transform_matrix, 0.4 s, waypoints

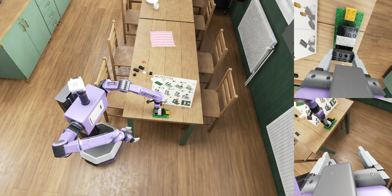R 506 -71 1091, 31 57 -76, 88 -48 0, 94. L 541 348 841, -1 0 -100, 34 -94 0, 62. Base. Camera 772 -557 2431, -19 51 -84, 91 40 4
right matrix: 0.367 0.878 0.308 0.506 0.669 -0.479 0.568 -0.071 0.647 -0.002 -0.763 1.091; gripper: 0.094
left matrix: 0.942 0.337 -0.005 0.541 0.337 -0.942 0.003 0.348 -0.004 -0.005 -1.000 0.841; gripper: 0.062
base: 0.000 0.000 0.000

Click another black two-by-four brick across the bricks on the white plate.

right matrix: 0.366 0.878 0.308 0.506 0.670 -0.479 0.568 -0.070 0.646 -0.002 -0.763 1.091
left matrix: 0.940 0.342 0.003 0.545 0.342 -0.940 0.002 0.347 0.004 -0.001 -1.000 0.832; gripper: 0.053
